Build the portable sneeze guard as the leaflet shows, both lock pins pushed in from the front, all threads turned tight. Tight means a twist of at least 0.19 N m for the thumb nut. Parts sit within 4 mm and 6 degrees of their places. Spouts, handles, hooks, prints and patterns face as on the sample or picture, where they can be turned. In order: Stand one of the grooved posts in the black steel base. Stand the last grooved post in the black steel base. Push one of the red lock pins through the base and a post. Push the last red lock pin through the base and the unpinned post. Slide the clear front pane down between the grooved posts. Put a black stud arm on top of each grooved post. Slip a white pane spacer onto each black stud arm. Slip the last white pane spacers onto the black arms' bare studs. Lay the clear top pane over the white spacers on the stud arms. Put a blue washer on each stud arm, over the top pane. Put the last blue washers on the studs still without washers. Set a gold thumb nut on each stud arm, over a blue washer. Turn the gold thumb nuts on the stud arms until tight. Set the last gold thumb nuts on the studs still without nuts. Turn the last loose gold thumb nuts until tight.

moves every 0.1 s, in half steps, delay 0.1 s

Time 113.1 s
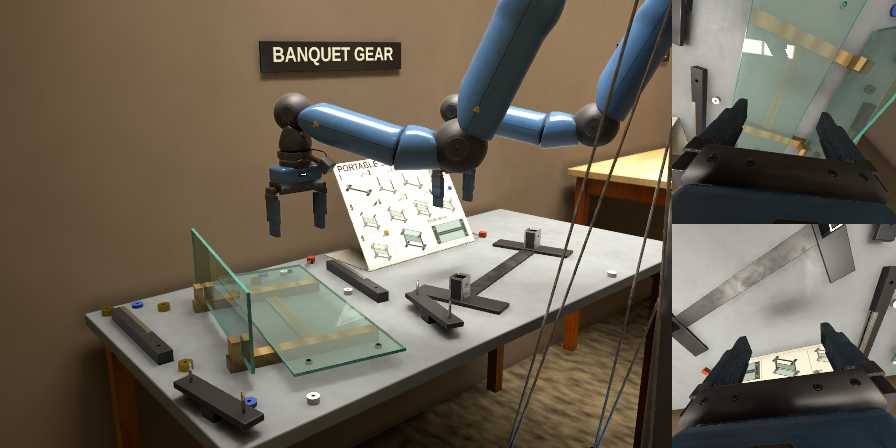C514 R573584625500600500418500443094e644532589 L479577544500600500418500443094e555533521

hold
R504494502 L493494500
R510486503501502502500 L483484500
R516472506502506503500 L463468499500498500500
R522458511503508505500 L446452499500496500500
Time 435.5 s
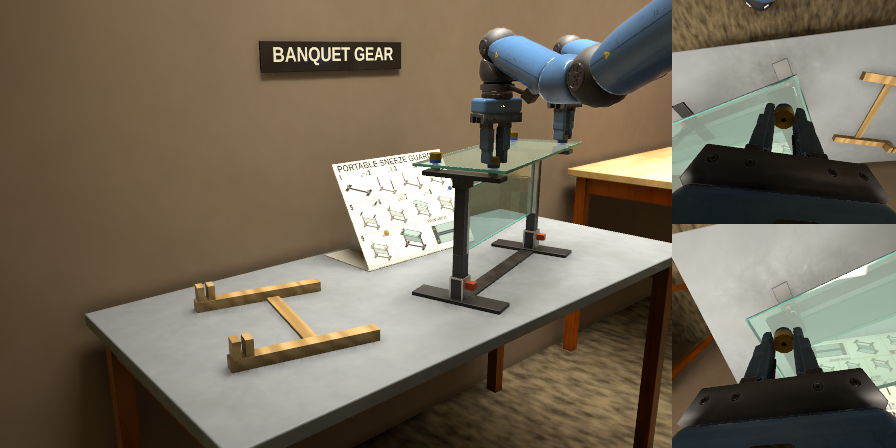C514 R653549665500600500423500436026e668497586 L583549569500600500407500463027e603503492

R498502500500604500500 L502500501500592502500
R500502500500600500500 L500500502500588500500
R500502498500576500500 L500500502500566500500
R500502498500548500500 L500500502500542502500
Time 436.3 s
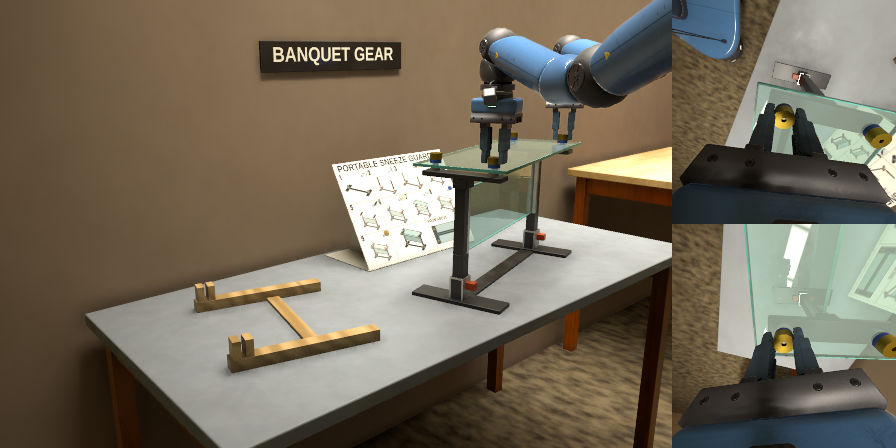C514 R654549665500600500410500543026e668497586 L583549568500600500419500559027e603503492

R498502500500564500500 L502500501500556500500
R498502500500584500500 L502500501500576500500
R500502500500572500500 L502500501500564500500
R500500500500484500500 L500500500500486500500
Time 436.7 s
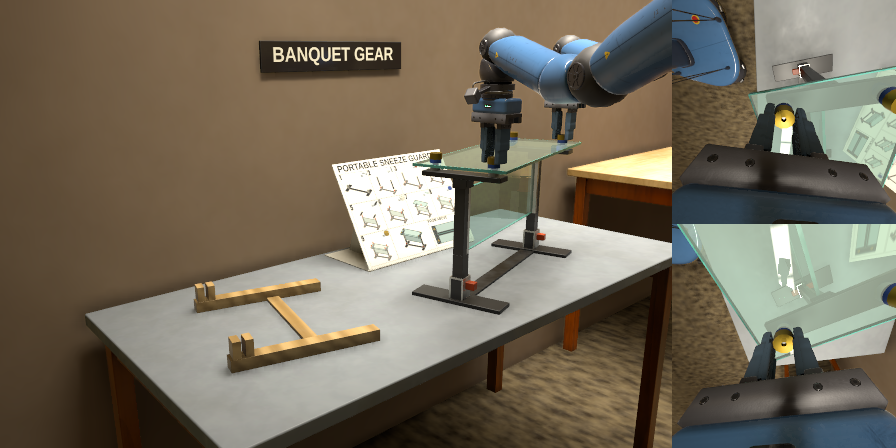C514 R653549665500600500441500581026e668497586 L583549569500600500452500588026e603503492

hold
L498500499500486500504
hold
hold
R500500500500540500500 L500500498500538500500
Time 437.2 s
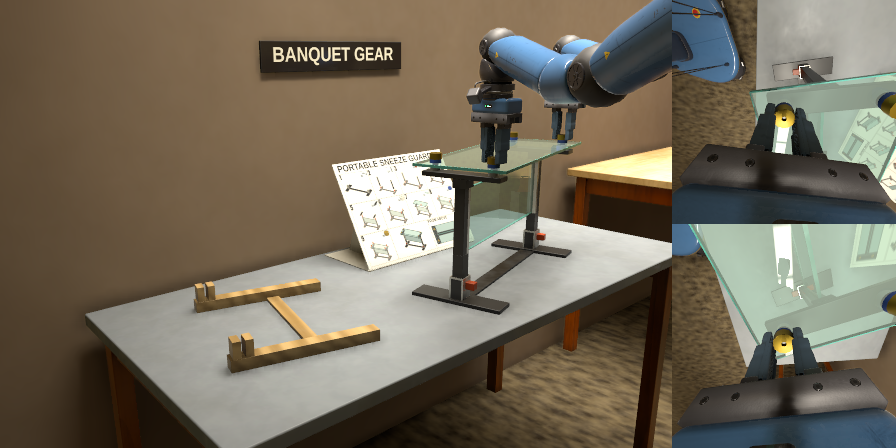C514 R653549665500600500430500572025e668497586 L583549569500600500442500582025e603503492

R500500500500574500500 L500500498500572500500
R500500500500556500500 L500500498500554500500
R500500500500524500500
hold
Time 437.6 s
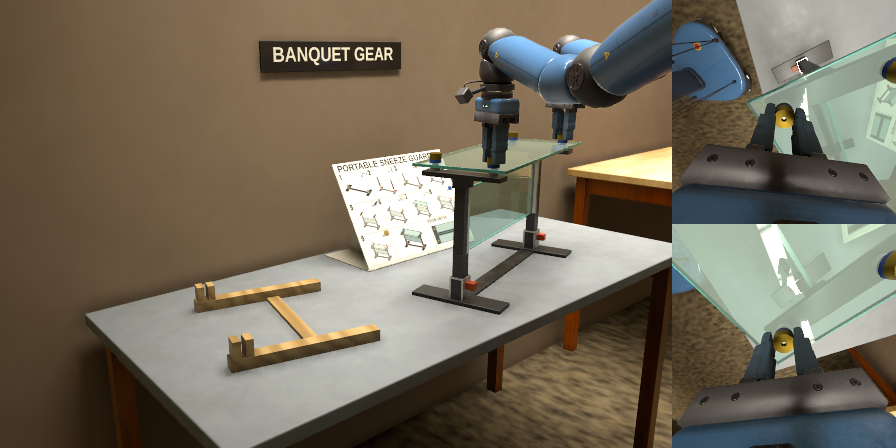C514 R654549665500600500457500590027e668497586 L582549569500600500472500596025e603504492

hold
L500500500500536500500
L500500500500564500500
L501500498500548500500
